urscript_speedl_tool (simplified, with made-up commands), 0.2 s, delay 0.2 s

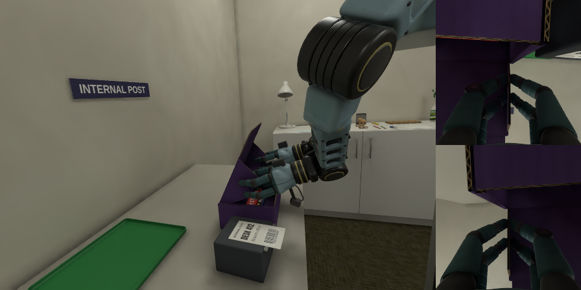R 132 248 781, -88 31 36, -39 -3 -92, 0, tips 19 -6 131, 19 7 130, -19 7 131, -19 -6 130. L 59 247 575, -91 31 27, -28 3 -96, 0, tips 18 7 130, 19 -5 130, -19 -6 130, -19 7 131. Base. Camera 382, -2 20 98, 100 9 0

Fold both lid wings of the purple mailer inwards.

right: speedl(in_tool([0.000, 0.000, 0.000, 0.00, 0.00, 0.00]), a=5)
right: rq_move(255)
right: set_thumb([0.000, -0.096, 0.061])
right: set_index([0.000, 0.135, 0.095])
right: set_middle([0.000, 0.142, 0.101])
right: set_ring([0.000, -0.134, 0.094])
left: speedl(in_tool([0.000, 0.000, 0.000, 0.00, 0.00, 0.00]), a=5)
left: rq_move(255)
left: set_thumb([0.000, 0.000, 0.000])
left: set_index([0.000, 0.000, 0.000])
left: set_middle([0.000, 0.000, 0.000])
left: set_ring([0.000, 0.000, 0.000])
set_base([0.000, 0.000, 0.00])
